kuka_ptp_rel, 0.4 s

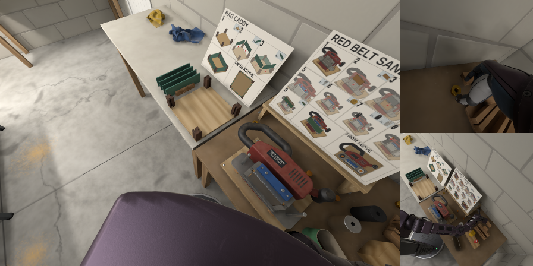R joints 16 68 -29 52 41 -48 85, 374 -677 42, 16 1 -99, 4 -100 0, 22, tips 13 15 104, 13 63 105, 5 36 62, -8 34 56, -18 33 50. Torso joints 724. Base. Head 19 61. Camera 111 17 627, 46 16 -88, 32 -95 0

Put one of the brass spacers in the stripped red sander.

PTP_REL {A1 4.37, A2 -4.93, A3 -0.88, A4 -8.33, A5 -2.09, A6 3.18, A7 -3.77}
GRIP(22.5)
